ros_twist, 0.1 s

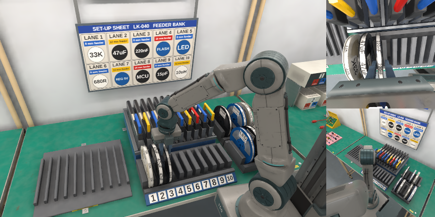R 353 -281 136, 1 0 -100, -99 -11 -1, 23. Base. Camera 507 362 827, -17 -80 -58, -98 19 3

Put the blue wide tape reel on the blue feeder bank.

twist: {linear: {x: 0.000, y: 0.000, z: 0.000}, angular: {x: 0.00, y: 0.00, z: 0.00}}
gripper: {position: 0.023}
cmd_vel: {linear: {x: 0.000, y: 0.000}, angular: {z: 0.00}}
